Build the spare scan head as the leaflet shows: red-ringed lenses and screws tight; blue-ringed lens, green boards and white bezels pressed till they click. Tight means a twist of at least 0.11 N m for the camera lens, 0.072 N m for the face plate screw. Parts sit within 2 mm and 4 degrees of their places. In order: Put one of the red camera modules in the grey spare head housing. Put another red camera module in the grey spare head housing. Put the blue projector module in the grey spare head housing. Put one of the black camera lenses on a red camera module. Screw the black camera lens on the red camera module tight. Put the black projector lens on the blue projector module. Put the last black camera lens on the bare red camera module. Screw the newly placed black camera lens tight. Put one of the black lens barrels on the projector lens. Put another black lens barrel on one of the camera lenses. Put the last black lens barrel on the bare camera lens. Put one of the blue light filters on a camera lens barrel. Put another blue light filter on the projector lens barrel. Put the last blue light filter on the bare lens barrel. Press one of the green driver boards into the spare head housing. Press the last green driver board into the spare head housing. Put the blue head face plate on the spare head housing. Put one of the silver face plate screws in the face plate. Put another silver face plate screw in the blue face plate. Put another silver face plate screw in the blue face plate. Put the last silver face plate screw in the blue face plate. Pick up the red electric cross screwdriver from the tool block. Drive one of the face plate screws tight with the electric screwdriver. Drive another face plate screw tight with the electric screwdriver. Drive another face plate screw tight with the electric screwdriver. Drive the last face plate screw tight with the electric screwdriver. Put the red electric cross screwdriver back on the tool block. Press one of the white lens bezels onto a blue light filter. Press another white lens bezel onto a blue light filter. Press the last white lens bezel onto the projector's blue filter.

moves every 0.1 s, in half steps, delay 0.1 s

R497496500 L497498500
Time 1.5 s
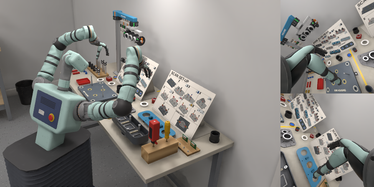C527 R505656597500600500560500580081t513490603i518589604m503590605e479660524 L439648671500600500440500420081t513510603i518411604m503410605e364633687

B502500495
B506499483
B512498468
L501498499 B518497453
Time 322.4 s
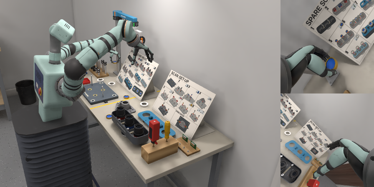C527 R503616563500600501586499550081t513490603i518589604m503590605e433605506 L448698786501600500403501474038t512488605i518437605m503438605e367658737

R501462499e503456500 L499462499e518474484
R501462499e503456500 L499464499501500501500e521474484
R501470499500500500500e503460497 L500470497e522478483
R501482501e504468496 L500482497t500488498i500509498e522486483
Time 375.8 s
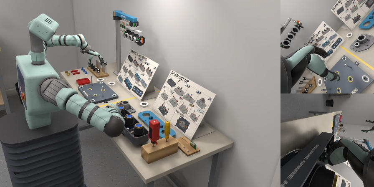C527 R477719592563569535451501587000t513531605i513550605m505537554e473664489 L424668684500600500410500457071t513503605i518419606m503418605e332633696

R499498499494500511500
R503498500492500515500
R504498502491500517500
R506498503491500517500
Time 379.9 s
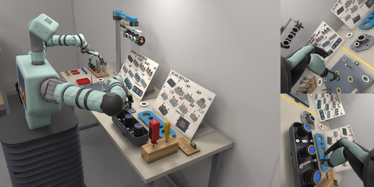C527 R487687569515599491549500587008t512525605i513553606m506537561e473632481 L424668684500600500410500457071t513503605i518419606m503418605e332633696

R541436438514550515500
R536430451512546513500
R530432465511538512500
R522446477505522506500
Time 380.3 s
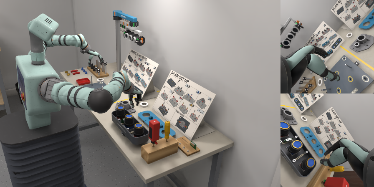C527 R496674557501600498578500563008t512525605i513553606m506537562e463622471 L424668684500600500410500457071t513503605i518419606m503418605e332633696

R515464486
R507480493
hold
hold
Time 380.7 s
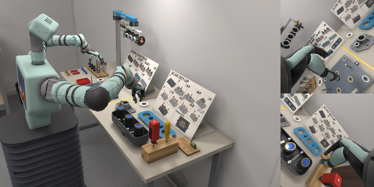C527 R499667555500600500581500558008t512525605i513553606m506537562e460619469 L424668684500600500410500457071t513503605i518419606m503418605e332633696

hold
B501498500
B504490500
B508480500
B511470500
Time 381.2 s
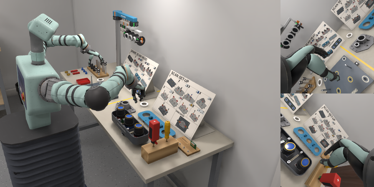C527 R500667554500600499581500558008t512525605i513553606m506537562e462619468 L425668684501600500410500457071t513503605i518419606m503418605e333633695

B515460500
B518453500
B520447500
B522443500
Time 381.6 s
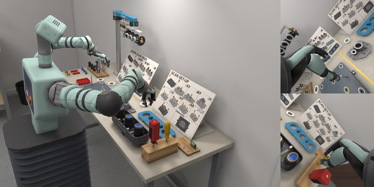C527 R515667542500600500581500558008t512525605i513553606m506537562e476619456 L440668671500600500409500458071t513503605i518419606m503418605e348633683

B523440500
B522440500
B522441501
B521445500
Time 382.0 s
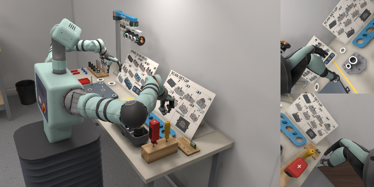C527 R536667525500600500581500558008t512525605i513553606m506537562e498619439 L461668654500600500410500457071t513503605i518419606m503418605e369633666

B519451500
B516457500
R491494505 B513466500
B509476500
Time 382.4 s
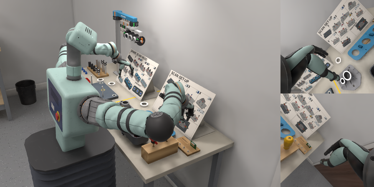C527 R556668509499600500581501558008t512525605i513553606m506537562e516619424 L481668638500600500410500457071t513503605i518419606m503418605e387633650

B505486500
hold
hold
hold
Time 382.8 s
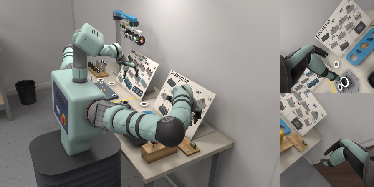C527 R561668504500600500581500558008t512525605i513553606m506537562e522619419 L486668633500600500410500457071t513503605i518419606m503418605e393633646

hold
hold
hold
hold
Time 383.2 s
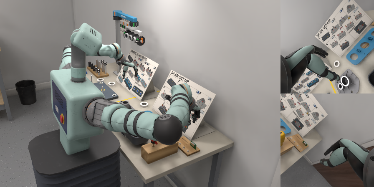C527 R560667505500600500581500558008t512525605i513553606m506537562e522619419 L485668634500600500410500457071t513503605i518419606m503418605e393633646

hold
hold
hold
hold
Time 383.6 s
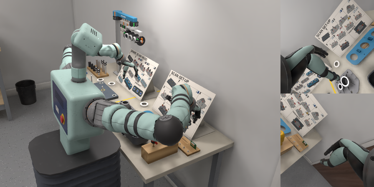C527 R560667505500600500581500558008t512525605i513553606m506537562e522619419 L485668634500600500410500457071t513503605i518419606m503418605e393633646

Lt500502500i499498500m500510499
Lt500504499i497495499m500527490
Lt500506499i496493499m501541472
Lt500506499m502532464
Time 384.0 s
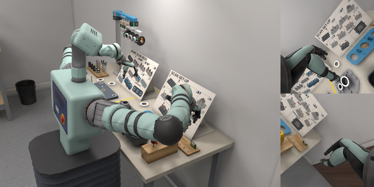C527 R561667505500600500581500558008t512525605i513553606m506537562e522619419 L486668634500600500410500457066t513505604i516415605m503437600e393633646

Lt500505499i498497499m502518468
hold
hold
hold
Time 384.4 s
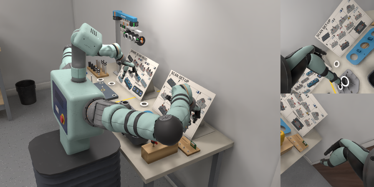C527 R560667505500600500581500558008t512525605i513553606m506537562e522619419 L485668634500600500410500457061t512511603i513411604m505463564e393633646

L513502485494500497500t500496501i499504501m500500499
L530510467487498495500t500490501i499510501
L549518450486496494500t500488501i500511501
L565524435488498492500t500487500i500512500
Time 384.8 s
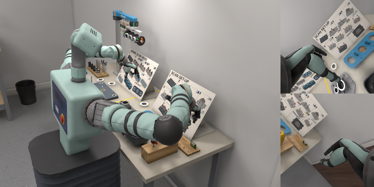C527 R560667505500600500581500558008t512525605i513553606m506537562e522619419 L490670629502600494410500456051t513504604i512418605m506463563e397636647

L570526428488498492500t500488500i500512500
L570526425489498494500t500488500i500513500
L570528425489500494500t500487500i500512500
L568528427489498494500t500495500i500503500
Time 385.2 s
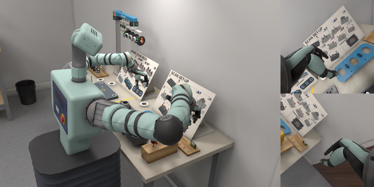C527 R561667505500600500581500558008t512525605i513553606m506537562e522619419 L507676613507599485411500455029t513490604i513433605m505463563e417647647

L567528428490498492500t500501500i500501500
L568530429490498492500t500498500i500503500e580552462
L568530429488498492500t500497500
L570530428488498492500t500496500
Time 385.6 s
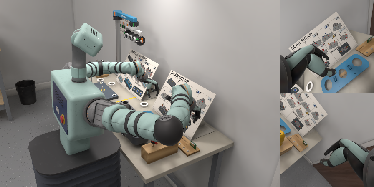C527 R561667505500600500581500558008t512525605i513553606m506537562e522619419 L523683597511597477411499454023t513486605i513438605m505463563e436657641

L570532428489498491500t500497500i500504500
L568530429489498491500t501492498i501509498m500500498
L568528429488498492500t500498500i500502500m499500500
L568528429489498491500i500497500
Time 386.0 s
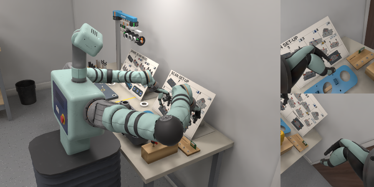C527 R561667505500600500581500558008t512525605i513553606m506537562e522619419 L540691581516594469412499453013t513480604i513444604m506463562e452666629

L570528431490498492500m500500501
L570528431490498492500
L568528429489498491500t500501500
L568528432489498491500
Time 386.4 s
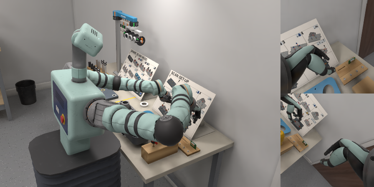C527 R561667504500600500581500558008t512525605i513553606m506537562e522619419 L556698565520590462412499452017t513481605i513440605m505463562e465671614

L567534434489496491500
L562542438486496491500
L549552453486496491500
L531558469488496490500
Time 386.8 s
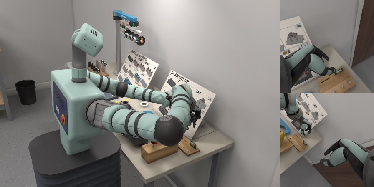C527 R561667504500600500581500558008t512525605i513553606m506537562e522619419 L572706549525585454413499451018t513482604i513440605m505463562e474672596

L515552486
L503538500
L498518504499500499500
L497504503
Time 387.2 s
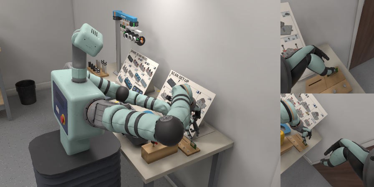C527 R561667505500600500581500558008t512525605i513553606m506537562e522619419 L575717546528582451413500450018t513482604i513440605m505463562e475675588

hold
hold
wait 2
L496496504
Le503492503
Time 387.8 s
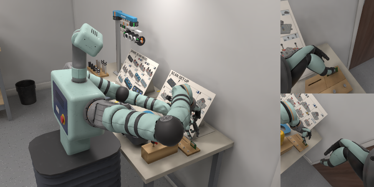C527 R561667504500600500581500558008t512525605i513553606m506537562e522619419 L575717546528582451413500450018t513482604i513440605m505463562e475676588

L497496503
hold
hold
L494512500
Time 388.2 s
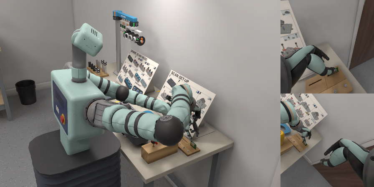C527 R561667504500600500581500558008t512525605i513553606m506537562e522619419 L575717547528582451413500450018t513482604i513440605m505463562e475675588

L493530498499498499500
L496538498
L496538498e502502482
L496528501e506494489
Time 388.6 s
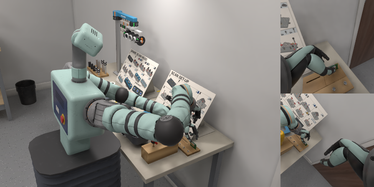C527 R561667505500600500581500558008t512525605i513553606m506537562e522619419 L575723546529582450414500449018t513482604i513440605m505463562e474677586

L496516501e506494492
L496506501
hold
hold
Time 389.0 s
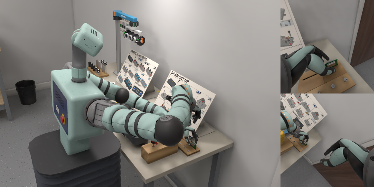C527 R561667504500600500581500558008t512525605i513553606m506537562e522619419 L575728546529582450414500449018t513482604i513440605m505463562e475676585

Lt500497500i500502500
Lt500495500i500504500
Lt500495500
Lt500495500i500504500
Lt500496500i500504500
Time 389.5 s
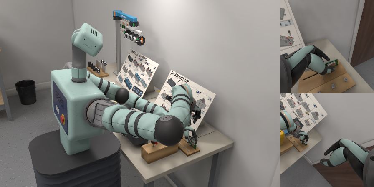C527 R561667504500600500581500558008t512525605i513553606m506537562e522619419 L575728546529582450414500449012t513477604i513443605m505463562e475676585

Lt500496500i500504500
Lt500496500i500504500
Lt500496500i500504500
Lt500496500i500504500
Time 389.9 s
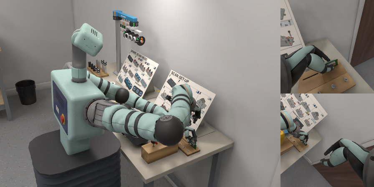C527 R561667504500600500581500558008t512525605i513553606m506537562e522619419 L575728546529582450414500449005t513473604i513447605m505463562e475676585

Lt499496500i500504500
Lt500498499i500502499
Lt500494498i501506498m500500499
Lt501489496i502511496m500500497
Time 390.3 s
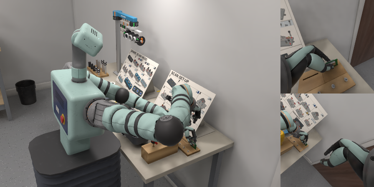C527 R561667504500600500581500558008t512525605i513553606m506537562e522619419 L575728546529582450414500449002t513471605i513449605m505463562e475676585

L497496500t501487495i502512495
Lt501487495i502512495m500500497
Li502512496m500500497
hold
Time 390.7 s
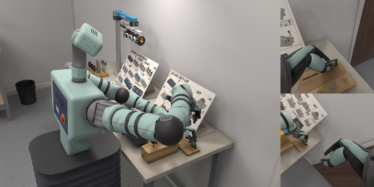C527 R561667504500600500581500558008t512525605i513553606m506537562e522619419 L575728546529582450414500449000t513470604i513450605m505463559e475676585

Lt501488496m500500497
hold
hold
L496492501m500500498
L496474501
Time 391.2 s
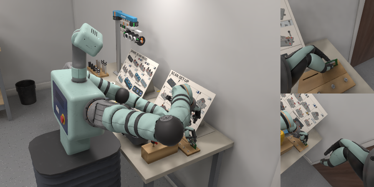C527 R561667504500600500581500558008t512525605i513553606m506537562e522619419 L575728546529582450414500449001t513470604i513450605m506463556e475676585

L494454503500504500500
L480434508500522500500m500499498
L461424514500542500500
L437434523500550500500e479468598
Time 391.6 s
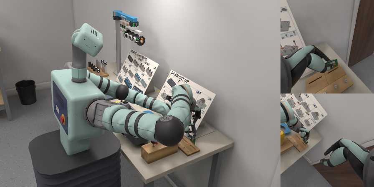C527 R561667504500600500581500558008t512525605i513553606m506537562e522619419 L572717547523582448409500459001t513470604i513450605m506462554e474674592

L418452529500548500500e466474599
L408466530499546501500e458480590
L407474528497544503500
L407476528499544501500
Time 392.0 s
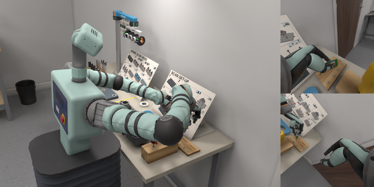C527 R561667505500600500581500558008t512525605i513553606m506537562e522619419 L554708553505582443400501493001t513470604i513450605m506462553e467669613

L405476530499546501500
L405474530499548501500
L408472530499548501500
L410470529497548503500
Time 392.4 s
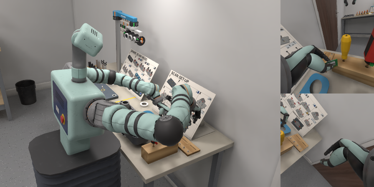C527 R561667504500600500581500558008t512525605i513553606m506537562e522619419 L533703559486582445404501527001t513470604i513450605m506462553e455666627

L408470527498546504500
L408470527500544503500
L408472527499544501500
L408478527499548501500
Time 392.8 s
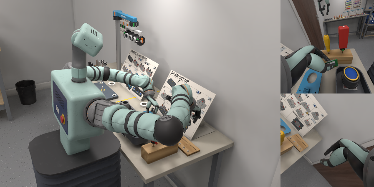C527 R561667505500600500581500558008t512525605i513553606m506537562e522619419 L513697565468582453418501557001t513470604i513450605m506462553e445664635

L413490526500550503500
L433514521500548503500
L457534512500544503500
L480540505500528503500
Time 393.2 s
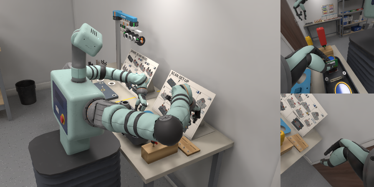C527 R560667505500600500581500558008t512525605i513553606m506537562e522619419 L496698570454582467443500582001t513470604i513450605m506462553e439663638

L493534501
L497518500
hold
hold
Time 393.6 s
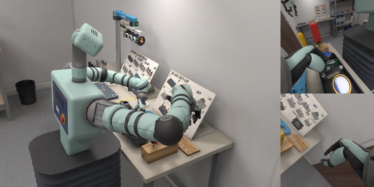C527 R561667505500600500581500558008t512525605i513553606m506537562e522619419 L494704571450582471450500586001t513470604i513450605m506462553e441666636

Lt503488496
hold
hold
hold
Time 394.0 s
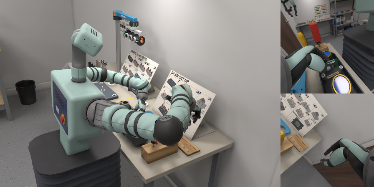C527 R561667505500600500581500558008t512525605i513553606m506537562e522619419 L494704571450582471450500586001t514470604i513450605m506462553e441666636

L499498499
hold
hold
hold
L494504500496498496500
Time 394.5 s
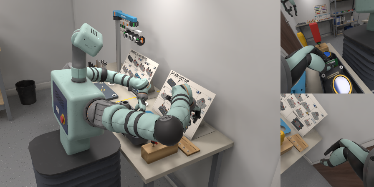C527 R561667505500600500581500558008t512525605i513553606m506537562e522619419 L494704570450582471450500586001t514470604i513450605m506462553e441666636

L492514500495496494500
L493524501493498501500
L496530501491500511500
L499534501491500514500
